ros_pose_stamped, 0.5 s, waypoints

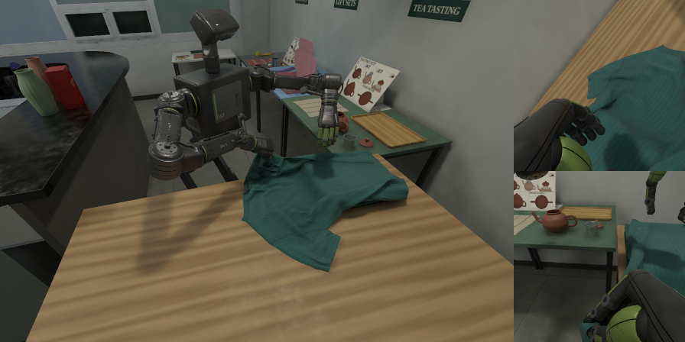R 264 48 909, -41 43 -80, 69 72 3, 0, tips 13 36 125, 23 46 124, 4 49 126, -13 47 122, -27 49 109. L 477 148 998, 0 0 -100, -53 85 0, 46, tips 15 -16 124, 21 -77 125, 4 -77 125, -12 -77 122, -28 -79 109. Base. Camera 841 -605 1488, -54 56 -63, 73 68 -3
right_pose: {position: {x: 0.2639, y: 0.0476, z: 0.9085}, orientation: {x: -0.352, y: -0.882, z: -0.131, w: 0.286}}
right_gripper: {position: 0.0000}
right_thumb: {thumb_x: 0.0132, thumb_y: 0.0361, thumb_z: 0.1251}
right_index: {index_x: 0.0228, index_y: 0.0464, index_z: 0.1243}
right_middle: {middle_x: 0.0042, middle_y: 0.0485, middle_z: 0.1260}
right_ring: {ring_x: -0.0127, ring_y: 0.0470, ring_z: 0.1217}
right_little: {little_x: -0.0272, little_y: 0.0492, little_z: 0.1093}
left_pose: {position: {x: 0.4770, y: 0.1482, z: 0.9982}, orientation: {x: -0.276, y: 0.961, z: 0.002, w: 0.002}}
left_gripper: {position: 0.0457}
left_thumb: {thumb_x: 0.0150, thumb_y: -0.0164, thumb_z: 0.1243}
left_index: {index_x: 0.0210, index_y: -0.0768, index_z: 0.1251}
left_middle: {middle_x: 0.0042, middle_y: -0.0773, middle_z: 0.1247}
left_ring: {ring_x: -0.0122, ring_y: -0.0769, ring_z: 0.1218}
left_little: {little_x: -0.0279, little_y: -0.0794, little_z: 0.1092}
base: {forward: 0.0000, left: 0.0000, turn_left: 0.000}

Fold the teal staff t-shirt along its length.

right_pose: {position: {x: 0.2441, y: 0.0641, z: 0.8708}, orientation: {x: -0.344, y: -0.876, z: -0.125, w: 0.314}}
right_thumb: {thumb_x: 0.0166, thumb_y: 0.0573, thumb_z: 0.1176}
right_index: {index_x: 0.0201, index_y: 0.0377, index_z: 0.1204}
right_middle: {middle_x: 0.0049, middle_y: 0.0424, middle_z: 0.1230}
right_ring: {ring_x: -0.0127, ring_y: 0.0475, ring_z: 0.1217}
right_little: {little_x: -0.0271, little_y: 0.0491, little_z: 0.1093}
left_pose: {position: {x: 0.4753, y: 0.1593, z: 0.9993}, orientation: {x: -0.265, y: 0.964, z: 0.001, w: 0.001}}
left_thumb: {thumb_x: 0.0149, thumb_y: -0.0165, thumb_z: 0.1243}
left_index: {index_x: 0.0211, index_y: -0.0772, index_z: 0.1251}
left_middle: {middle_x: 0.0038, middle_y: -0.0773, middle_z: 0.1249}
left_ring: {ring_x: -0.0122, ring_y: -0.0771, ring_z: 0.1218}
left_little: {little_x: -0.0278, little_y: -0.0794, little_z: 0.1092}
